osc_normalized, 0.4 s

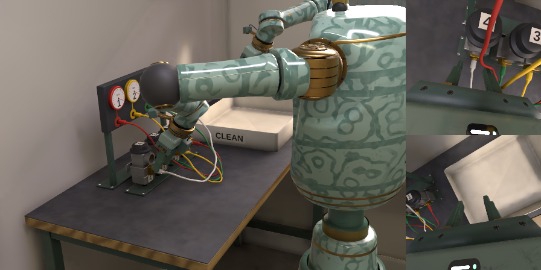R 413 -296 237, 46 -12 -88, -26 -97 0, 45. L 485 168 86, 50 1 -86, 0 -100 0, 46. Camera -203 1231 628, 43 -83 -34, -89 -45 -4

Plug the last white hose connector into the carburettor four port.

[0.002, -0.001, 0.000, 0.000, 0.000, -0.001, 0.17, -0.214, 0.116, 0.443, -0.004, -0.004, 0.161, 0.16]
